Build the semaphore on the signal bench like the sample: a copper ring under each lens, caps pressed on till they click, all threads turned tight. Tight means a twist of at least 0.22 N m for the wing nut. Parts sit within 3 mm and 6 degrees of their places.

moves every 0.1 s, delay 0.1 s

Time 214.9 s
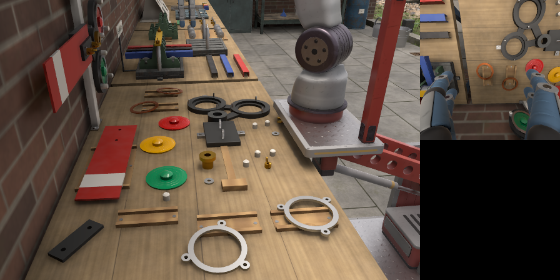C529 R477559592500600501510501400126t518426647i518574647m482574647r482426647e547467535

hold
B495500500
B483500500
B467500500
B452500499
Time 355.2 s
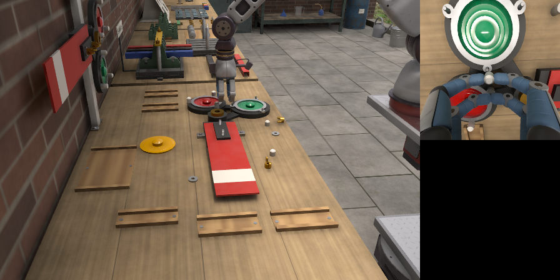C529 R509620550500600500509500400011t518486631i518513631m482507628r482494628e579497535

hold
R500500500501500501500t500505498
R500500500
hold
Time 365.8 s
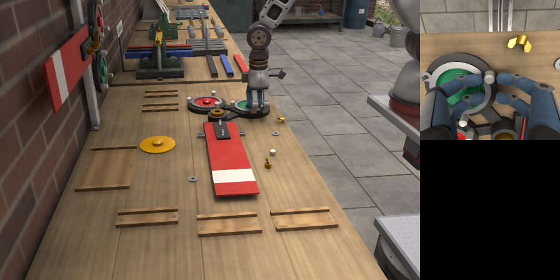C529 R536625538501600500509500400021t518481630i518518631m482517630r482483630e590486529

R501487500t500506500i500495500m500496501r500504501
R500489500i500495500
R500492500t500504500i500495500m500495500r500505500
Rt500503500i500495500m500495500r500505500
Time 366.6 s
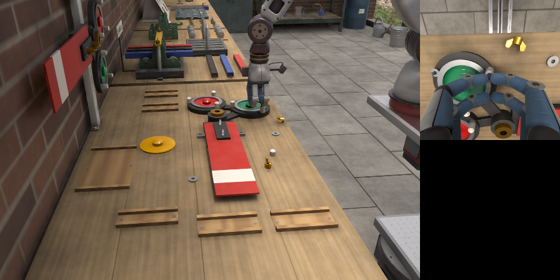C529 R536621538500600500509500400001t518491630i518508631m482508631r482492631e593484529

R500507500t500504500
R500508500t500502500i500499499m500499499r500501499
R500510500t500505497i500490494m500489493r500511493
R500513500t500513491i500478485m500477482r500523482
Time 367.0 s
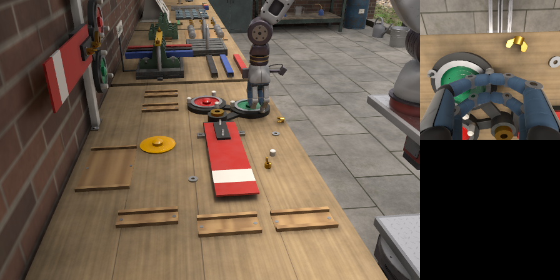C529 R536622538500600500509500400000t518494629i518506629m482506631r482494631e591485529

R500514500t500519485i500470474m500469471r500531471
R500516500i500470476r500530471
R500516500
Rt501518488i500470478
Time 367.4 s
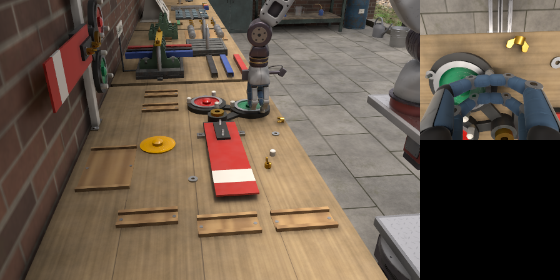C529 R536623538501600500509500400000t518495626i518506626m482505630r482495630e590485529

hold
Rt500518489
R501514501i500471479m500471473r500530472
R501506501t500512494i500478487m500478481r500522481
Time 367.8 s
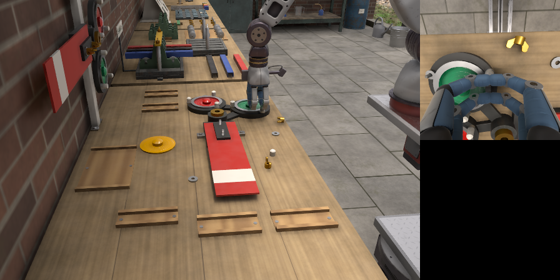C529 R536623538501600500509500400000t518495626i518506626m482505630r482495630e590485529

R500498500t500500501i500495499m500495494r500505494
R500491498t500491503i500509503m500509500r500491500
R500484493t500496503i500505503m500504501r500496501
R500479479500502501500t500495502i500507502m500506502r500494502
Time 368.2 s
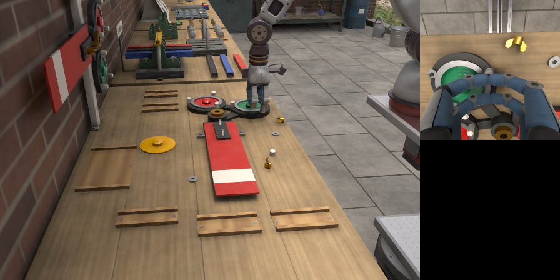C529 R536619536500600500509500400005t518489630i518510630m482510630r482490630e593483528

R500480466500503501500t500495501i500507501m500507501r500493501
R499485454500503500500t500491500i500509500m500510500r500490500
R499492449500504500500i500508500m500508500r500492500
R499496445500504500500
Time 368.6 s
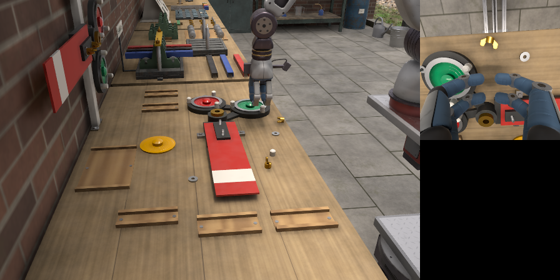C529 R535614520500600501504501400021t518481630i518518630m482518630r482482630e597480519

R500498444500504500500
R499500443499504500500
R499502444499505500500
R499504445499505500500
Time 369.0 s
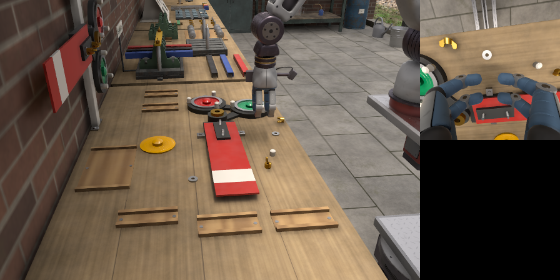C529 R535613497500600500498500400025t518480630i518521630m482520630r482480631e597480508

R499507446500504500500
R500514451500503500500
R500520458500503500500
R500522471499502500500
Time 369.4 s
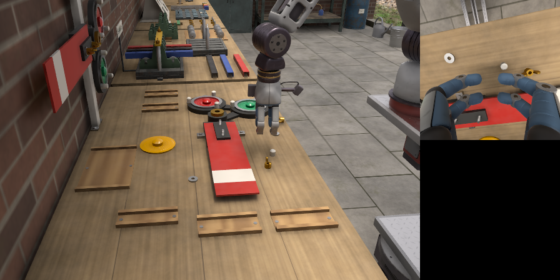C529 R535618477500600501493501400025t518480630i518521630m482520630r482480631e594485496

R499519483
R499512494
R500505498500501500500
hold
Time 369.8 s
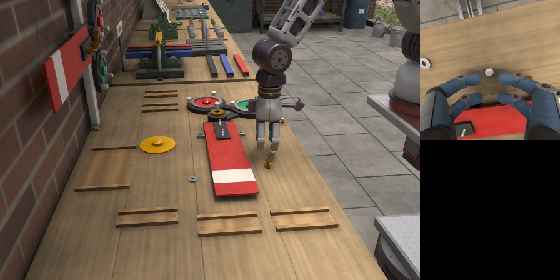C529 R535624473500600500492500400025t518480630i518521630m482520630r482480631e591488493

hold
R500509501
R500517501t500503500i500499500m500499500r500502500
R500520501t500506500i500495500m500495500r500505500
